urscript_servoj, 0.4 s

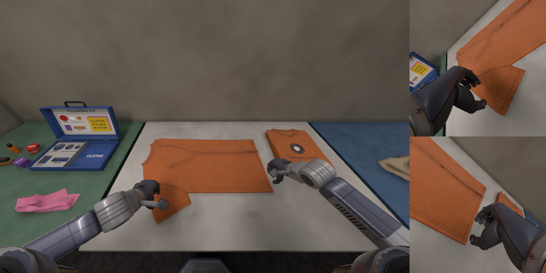R joints 86 63 -96 113 44 -62 31, 455 -310 898, 1 -1 -100, 100 1 1, 36, tips 15 22 124, 21 73 125, 4 74 125, -13 75 121, -28 77 109. L joints 83 60 -116 136 19 -77 60, 354 201 896, 1 1 -100, -100 -1 -1, 41, tips 15 -20 124, 21 -75 125, 4 -76 125, -13 -77 121, -28 -79 109. Torso joints 582. Base. Head 0 42. Camera 116 0 1450, 74 0 -67, 0 -100 0
servoj([1.4923, 1.1052, -1.6823, 1.9709, 0.7688, -1.0738, 0.5455]) # right
rq_move(158) # right
set_thumb([0.015, 0.022, 0.124]) # right
set_index([0.021, 0.073, 0.125]) # right
set_middle([0.004, 0.074, 0.125]) # right
set_ring([-0.013, 0.075, 0.121]) # right
set_little([-0.028, 0.077, 0.109]) # right
servoj([1.4516, 1.0409, -2.0169, 2.3789, 0.3333, -1.3426, 1.0520]) # left
rq_move(146) # left
set_thumb([0.015, -0.020, 0.124]) # left
set_index([0.021, -0.075, 0.125]) # left
set_middle([0.004, -0.076, 0.125]) # left
set_ring([-0.013, -0.077, 0.121]) # left
set_little([-0.028, -0.079, 0.109]) # left
set_torso([0.582])
set_base([0.000, 0.000, 0.0000])
set_head([-0.0006, 0.7335])

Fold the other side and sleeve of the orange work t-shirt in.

servoj([1.5337, 1.0301, -1.7783, 1.9198, 0.6710, -0.9793, 0.5282]) # right
rq_move(159) # right
set_thumb([0.015, 0.021, 0.125]) # right
set_index([0.021, 0.072, 0.126]) # right
set_middle([0.004, 0.073, 0.125]) # right
set_ring([-0.013, 0.073, 0.121]) # right
set_little([-0.028, 0.075, 0.109]) # right
servoj([1.5381, 0.9999, -2.2471, 2.3396, 0.1324, -1.2334, 1.1099]) # left
rq_move(144) # left
set_thumb([0.015, -0.019, 0.125]) # left
set_index([0.021, -0.075, 0.126]) # left
set_middle([0.004, -0.075, 0.125]) # left
set_ring([-0.013, -0.076, 0.121]) # left
set_little([-0.028, -0.077, 0.109]) # left
